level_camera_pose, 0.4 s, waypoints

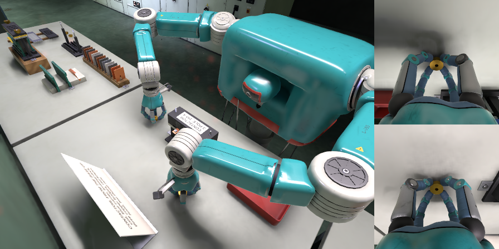R -119 572 619, 0 100 1, 2 1 -100, 24, tips 0 -19 123, 19 0 124, 0 19 123, -19 0 123. L 3 573 290, 0 100 0, -100 0 -2, 24, tips 0 19 123, 19 0 123, 0 -19 123, -19 0 123. Base. Camera 588, 2 70 71, 100 -3 0
R470643405500600501502501400024t500500500i500500500m500500500r500500500 L501643323500600500400500498024t500500500i500500500m500500500r500500500 B500500500

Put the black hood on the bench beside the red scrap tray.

R470640404500600501502501400060t500479500i521500500m500521500r478500500 L501640323500600500400500498060t500521500i522500500m500478500r478500500
